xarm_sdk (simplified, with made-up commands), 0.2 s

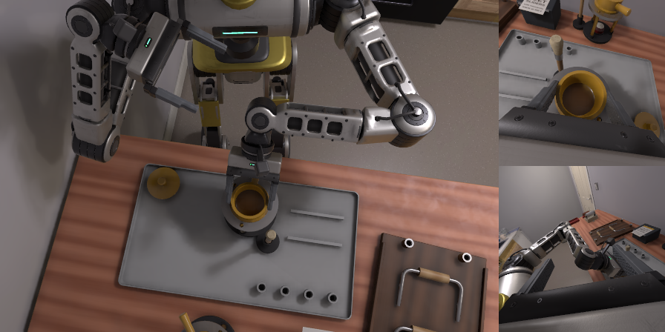R 277 -61 390, 38 88 -29, 90 -42 -11, 110. L 448 10 134, 69 -14 -71, -20 -98 0, 84. Base. Camera 618 10 979, -29 0 -96, 3 100 -1
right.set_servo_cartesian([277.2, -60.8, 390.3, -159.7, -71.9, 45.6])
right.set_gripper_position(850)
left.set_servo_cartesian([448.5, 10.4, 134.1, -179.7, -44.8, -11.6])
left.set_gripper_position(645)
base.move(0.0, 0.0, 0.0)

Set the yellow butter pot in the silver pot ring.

left.set_servo_cartesian([448.4, 10.6, 134.0, -179.7, -44.8, -11.6])
left.set_gripper_position(730)
